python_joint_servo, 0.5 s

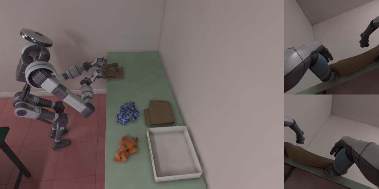R joints 70 28 -84 111 -74 -86 99, 693 36 42, 98 -2 -22, 22 -9 97, 54, tips 22 20 154, 30 95 155, 6 95 155. L joints 34 14 6 103 124 -34 -95, 758 209 43, 80 -55 -23, -23 8 -97, 54, tips 22 -20 153, 29 -95 155, 6 -95 154. Torso joints 351. Base. Camera 188 -1650 1371, 38 62 -69, 88 -47 6
right.servo_j([1.227, 0.484, -1.458, 1.931, -1.292, -1.505, 1.723])
right.gripper.move(0.054)
right.move_thumb(0.022, 0.020, 0.154)
right.move_index(0.030, 0.095, 0.155)
right.move_middle(0.006, 0.095, 0.155)
left.servo_j([0.589, 0.242, 0.100, 1.796, 2.171, -0.587, -1.652])
left.gripper.move(0.054)
left.move_thumb(0.022, -0.020, 0.153)
left.move_index(0.029, -0.095, 0.155)
left.move_middle(0.006, -0.095, 0.154)
torso.move(0.351)
base.move(0.000, 0.000, 0.000)

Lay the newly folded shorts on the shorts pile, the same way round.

right.servo_j([1.231, 0.487, -1.450, 1.935, -1.284, -1.498, 1.719])
right.gripper.move(0.038)
right.move_thumb(0.022, 0.028, 0.154)
right.move_index(0.030, 0.086, 0.155)
right.move_middle(0.006, 0.087, 0.155)
left.servo_j([0.599, 0.246, 0.094, 1.797, 2.164, -0.577, -1.640])
left.gripper.move(0.039)
left.move_thumb(0.022, -0.027, 0.153)
left.move_index(0.029, -0.087, 0.155)
left.move_middle(0.006, -0.086, 0.154)
